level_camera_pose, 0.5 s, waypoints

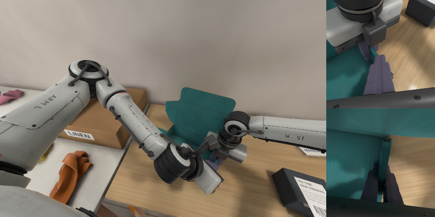R 225 495 233, 0 100 0, 85 0 -52, 9. L 189 417 185, 66 70 27, 49 -12 -86, 0. Base. Camera 511, 0 61 79, 100 0 0
R556624308500600500585500448009 L547604296566570527549488414000 B500500500

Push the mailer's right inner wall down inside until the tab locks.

R556624308500600500585500448024 L547610297562574526551488415000 B499500500
